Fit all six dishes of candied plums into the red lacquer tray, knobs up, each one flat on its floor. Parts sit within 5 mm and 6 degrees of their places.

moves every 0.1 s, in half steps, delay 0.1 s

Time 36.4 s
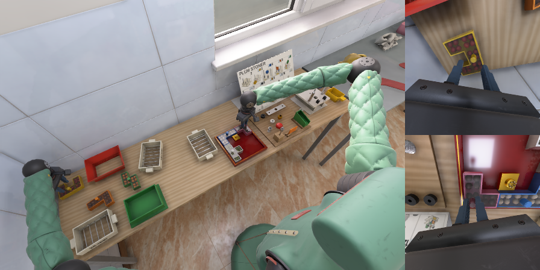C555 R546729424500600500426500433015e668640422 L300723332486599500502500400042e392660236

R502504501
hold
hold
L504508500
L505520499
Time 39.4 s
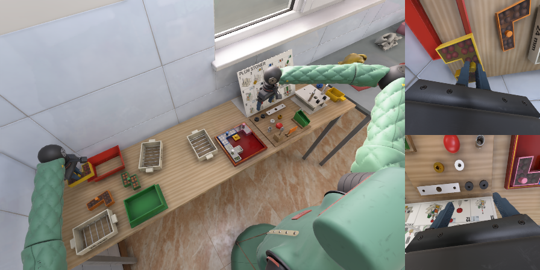C555 R579710447500600500419500442090e698643408 L331706340485599500501500400015e392653224

R576476553500506500500e530514480 L637490538e499498513
R552478535501506498500 L636492537501502498500e500496521
R528478519 L637494535
R512482507 L637496535
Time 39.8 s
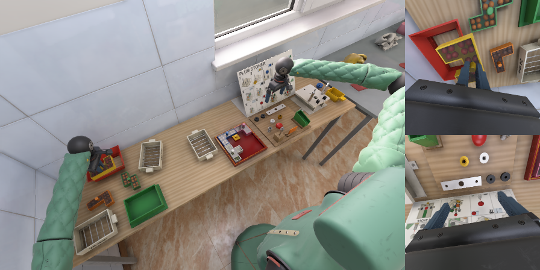C555 R593706457500600500416499446110e707646402 L359704348485599500500500400015e392652223

R503484499 L636498537499502497500
R499488497 L636498537
L637498538e502492552
L635498534
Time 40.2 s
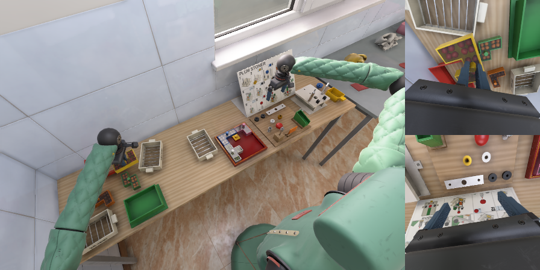C555 R594704458500600500416500446110e708646402 L387704356486599500499500400015e392651228

L635496534500502500500
L633498533
L634498536e509494579
L634498536501502498500e512494583
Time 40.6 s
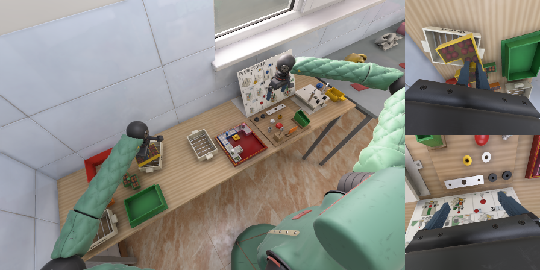C555 R594704458500600500416500446110e708646402 L415704363485599500498500400015e393650238

L636496537e515496590
L633498533e519498592
L633498533e524494597
L633498533500502500500e530492603
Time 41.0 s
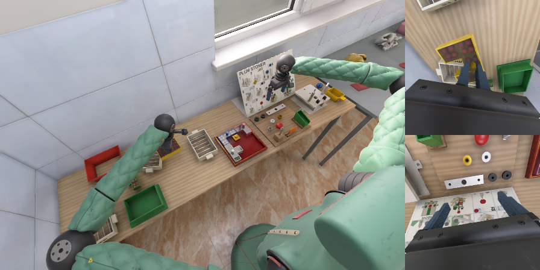C555 R594704458500600500416500446110e708646402 L444704371486599500498500400015e395647255

L631496534
L634498536501502498500
L632500535501502498500
L631500534e553500612
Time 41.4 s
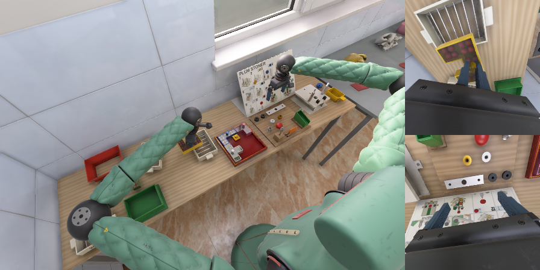C555 R594704458500600500416500446110e708646402 L472704379486599501496500400015e402646275

L632500532500502500500e559496610
L633502533e567500613
L635508534e570506610
L632512535501502498500e575508606
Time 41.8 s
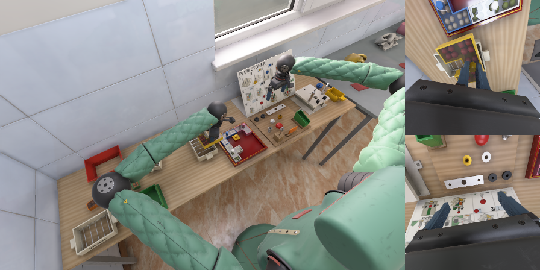C555 R594704458500600500416500446110e708646402 L499705387486599500495500400015e414644297

L631520534
L627526532
L609530526502502501500
L587532521
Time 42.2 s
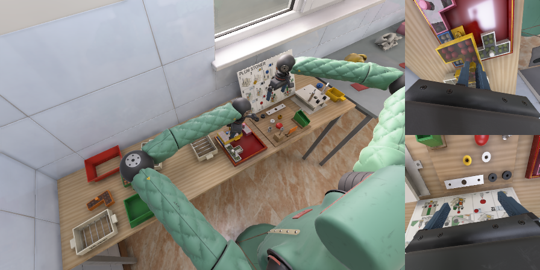C555 R594704458500600500416500446110e708646402 L526711394486599500495500400015e430646318

L557532513
L531528506501500498500
L512522500
L502518497
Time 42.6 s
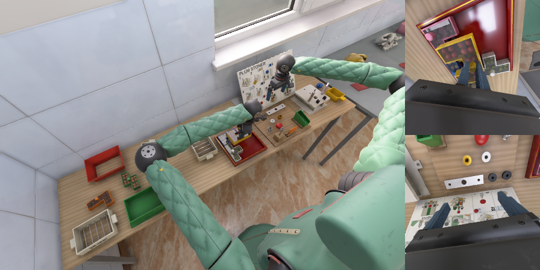C555 R594704458500600500416500446110e708646402 L537718397486599501494500400015e439650328

L499510497
L501504498
hold
L499498497
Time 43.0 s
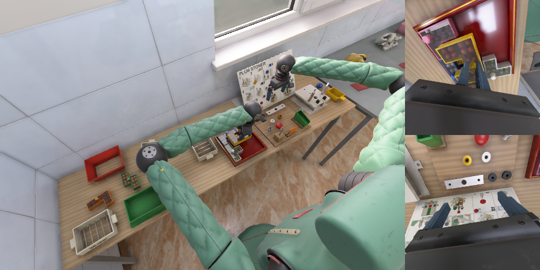C555 R594704458500600500416500446110e708646402 L537720397486599501494500400015e440652328

hold
hold
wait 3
L498498496
R499494495 L496498495
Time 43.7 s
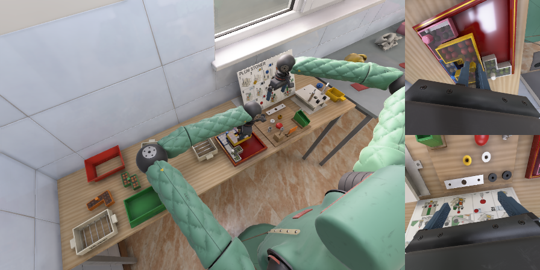C555 R594704458500600500416500446110e708646402 L537721397486599501494500400015e440652328

hold
hold
R499496497
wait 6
L501500498500502500500
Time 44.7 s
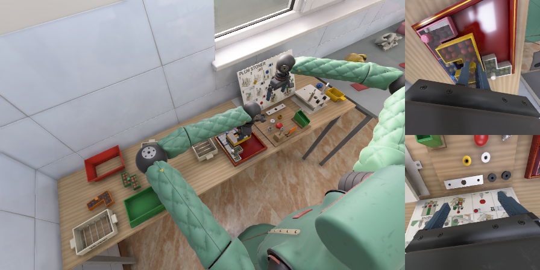C555 R594704458500600500416500446110e708646402 L537721397486599501494500400015e439652328

L501504498
L501506498
L499506497
L499506497
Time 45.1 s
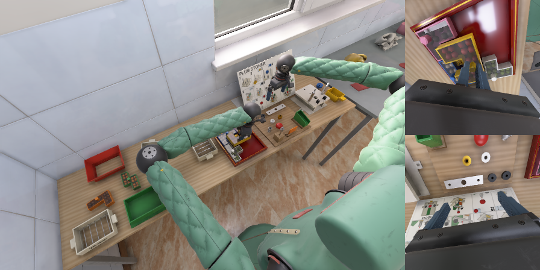C555 R594704458500600500416500446110e708646402 L537722397486599501493500400015e440653328

L499508497
L499508497
L499506497
L499506497
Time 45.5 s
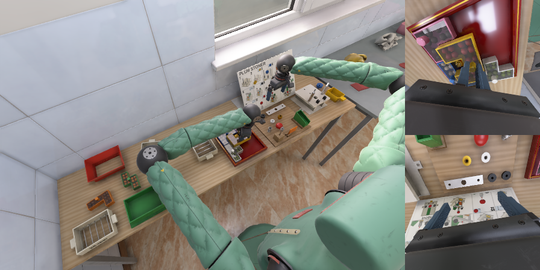C555 R594704458500600500416500446110e708646402 L537725397486599501493500400015e440654328

L499506497
L499508497
L501508498
L501506498
